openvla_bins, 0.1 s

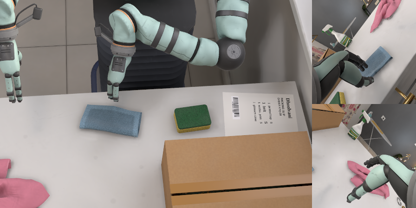R -325 -55 1222, -5 49 87, 10 87 -48, 81, tips 13 -10 103, 18 89 104, 3 90 105. L -114 -37 1437, -7 58 81, 13 -80 58, 27, tips 13 -19 104, 18 -59 105, 3 -59 105. Camera 1305, 5 -49 -87

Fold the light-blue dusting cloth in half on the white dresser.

128 128 128 128 128 128 255 128 128 128 128 128 128 128 128 128 130 117 119 123 127 129 86 128 128 128 128 128 128 128 128 128
